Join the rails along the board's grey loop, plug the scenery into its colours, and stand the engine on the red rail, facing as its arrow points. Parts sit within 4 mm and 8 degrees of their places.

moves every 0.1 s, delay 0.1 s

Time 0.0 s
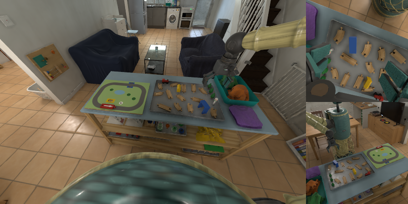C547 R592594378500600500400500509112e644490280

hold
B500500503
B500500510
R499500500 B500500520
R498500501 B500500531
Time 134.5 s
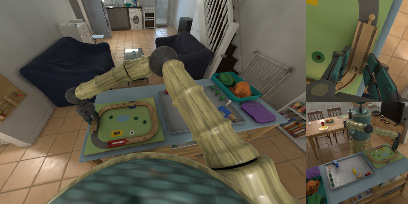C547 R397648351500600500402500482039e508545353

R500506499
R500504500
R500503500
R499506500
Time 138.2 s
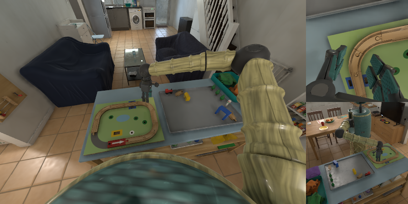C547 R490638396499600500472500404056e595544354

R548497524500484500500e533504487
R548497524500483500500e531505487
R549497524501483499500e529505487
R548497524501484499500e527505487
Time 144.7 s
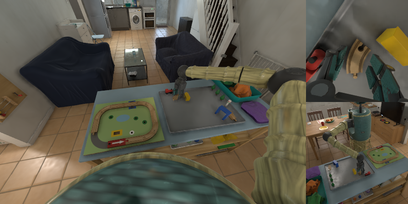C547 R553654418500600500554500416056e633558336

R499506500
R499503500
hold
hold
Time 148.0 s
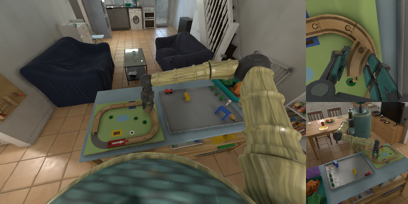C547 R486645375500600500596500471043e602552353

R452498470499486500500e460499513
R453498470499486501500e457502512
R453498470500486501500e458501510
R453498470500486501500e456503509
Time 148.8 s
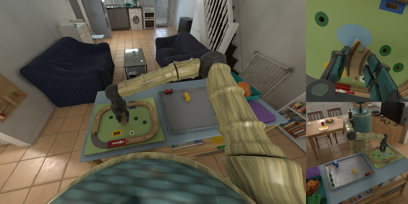C547 R448643351500600500599500511043e563553362

R453497470500486501500e450501499
R453498469500486500500e450506498
R453498469500486500500e450505496
R454500470500486501500e452505494
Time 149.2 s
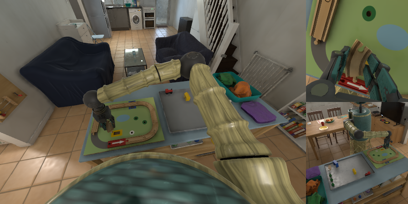C547 R428642338500600500595500532043e541554362

R457502472500487501500e453506492
R464506476500489501500e460508492
R472509482500492501500e469509493
R482511489500495501500e479509495
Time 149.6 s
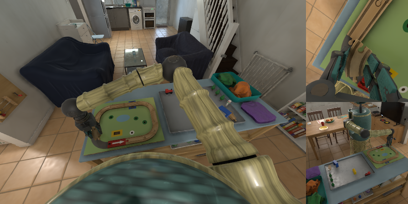C547 R410643326500600500587500549043e522556359

R491512494500497500500e490508498
R497508498
hold
hold
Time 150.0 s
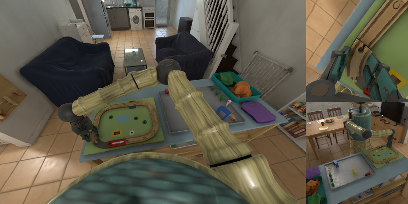C547 R404648323500600500584500554043e515560358

R501503500
R501507500
R500508499500501500500
R500506499
R500504500
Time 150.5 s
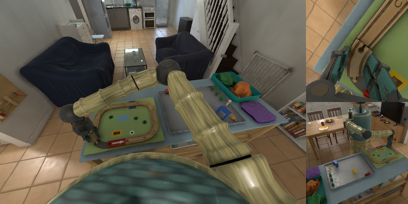C547 R404650323500600500584500554043e515560358

R500503500
R499506501
R499508501500499500500
R500506500
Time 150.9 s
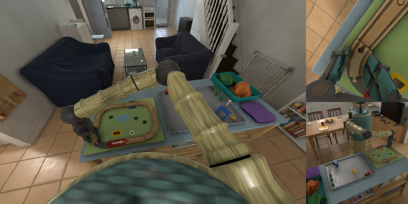C547 R404652323500600500585500553043e514561358

Re502504501
hold
hold
R500500500500500500513
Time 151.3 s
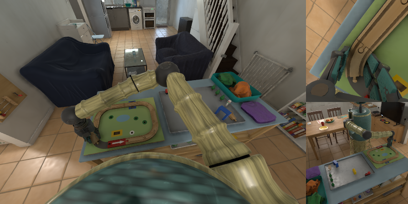C547 R404654323500600500584500554043e514563358

hold
hold
hold
hold
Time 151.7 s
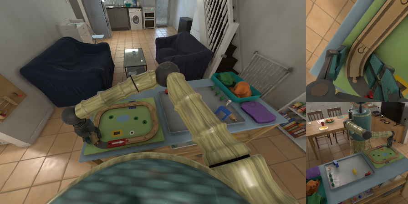C547 R404654323500600500584500554056e514563358

hold
R500491500
R500482500
R500480499e503490500
R501486499501499500500e502494500
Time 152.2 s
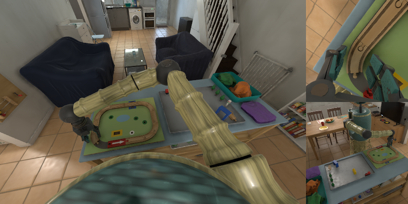C547 R404649323500600500584500554056e515560358

R501492499
hold
R500500500
hold
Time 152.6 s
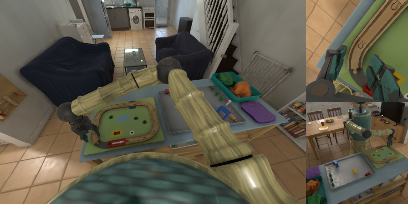C547 R405646323500600500584500555056e516558358

hold
hold
R500506500
R499513500
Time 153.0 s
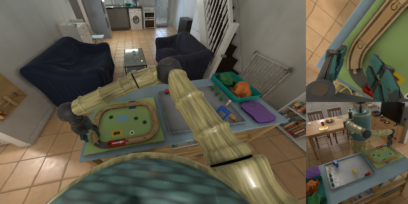C547 R404646323500600500584500555056e515558358

R499515500
R500514500e498508500
R500510500e498509500
R500507500
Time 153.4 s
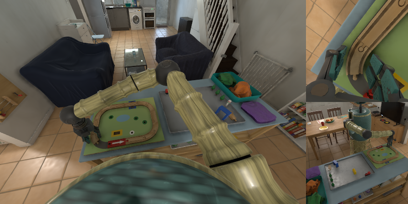C547 R404653323500600500584500555056e514561358

hold
hold
hold
R500500500500500500460
R500500500500500500460
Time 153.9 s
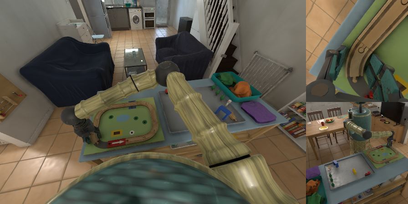C547 R404654323500600500584500555056e514562358

R500500500500500500460
R500500500500500500460
R500500500500500500490
R500500500500500500490
R500500500500500500490
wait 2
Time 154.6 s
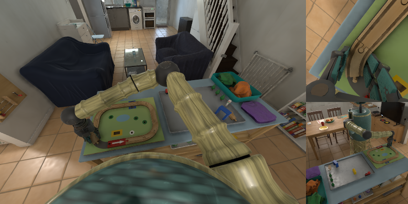C547 R404654323500600500584500555043e514562358

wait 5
R499500500
hold
hold
hold
R500500500500500500513
hold
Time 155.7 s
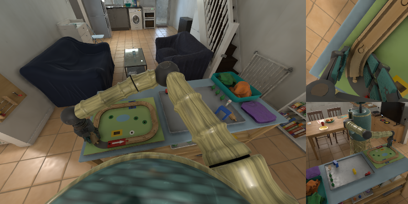C547 R404654323500600500584500555043e514562358

hold
hold
hold
hold
R501488500
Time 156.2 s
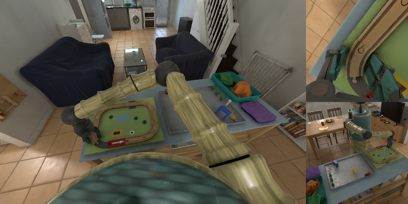C547 R404654323500600500584500555056e514562358

R504476501e507486501
R519472504500502500500e522484505
R537477507500503500500e537484508
R551483510500504500500e551486510
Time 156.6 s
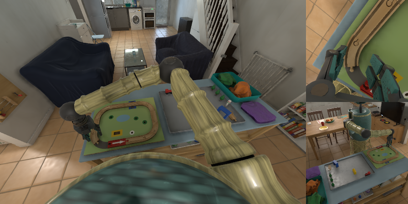C547 R410645324500600501585500553056e519558359

R557490511499504499500e556489509
R559494511499504499500e560490507
R560496511500505499500e560491504
R561497512500505499500e561493501
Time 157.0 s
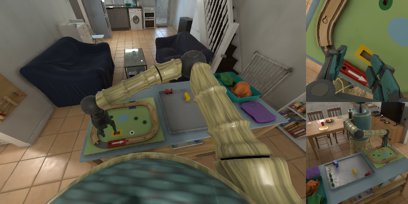C547 R433641329500600500588500548056e542552362

R561497512499505499500e563494498
R561497512499505499500e563493494
R560497511500505499500e563493491
R560497511500505499500e565494488
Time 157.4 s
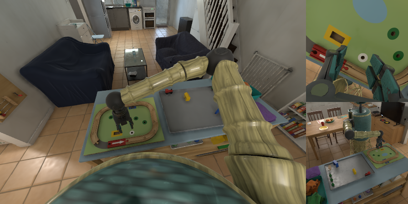C547 R459639333500600500591500542056e568549361

R560497512500505499500e564495484
R560497512500504499500e564495480
R560497511500504499500e564496476
R560496511500505499500e564495472
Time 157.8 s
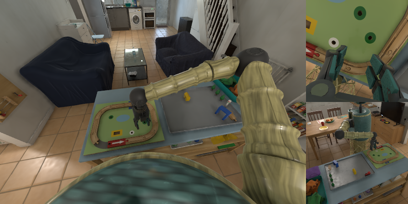C547 R482638338500600500593500536056e596547354

R560497512499505499500e562498469
R560497512499505499500e562500465
R560497512500505499500e559500461
R560496511500505499500e556501458
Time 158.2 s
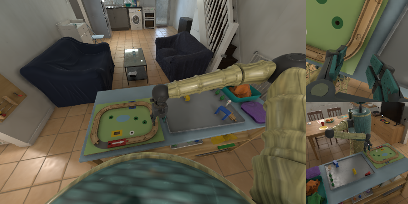C547 R511636343500600500596500528056e623547341

R560496511500504499500e554501455
R560497511500504499500e550504453
R560497512500505499500e547505451
R559496512500505499500e542506451
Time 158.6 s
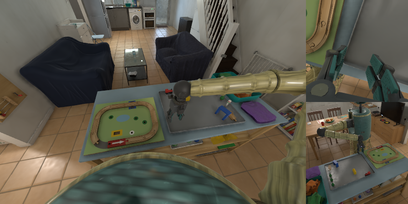C547 R536634348500600500598500522056e647548321

R559496511500505499500e537507451
R559496512500505499500e534508451
R560496512500505499500e531509451
R560496512500505499500e527508452
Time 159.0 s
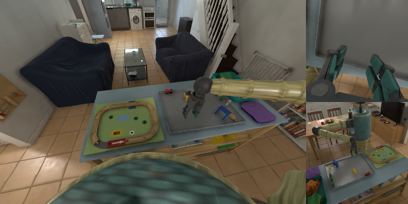C547 R562633353499600500599501515056e664551300

R560496512500504499500e523508454
R558496512500504499500e519511459
R559496512500505499500
R560497512500505499500
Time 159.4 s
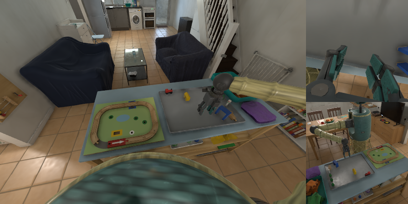C547 R587631358499600499600501508056e674556279

R559496512500505499500
R559496511500505499500
R559496512501505499500e507510474
R559496512501505499500e506511477
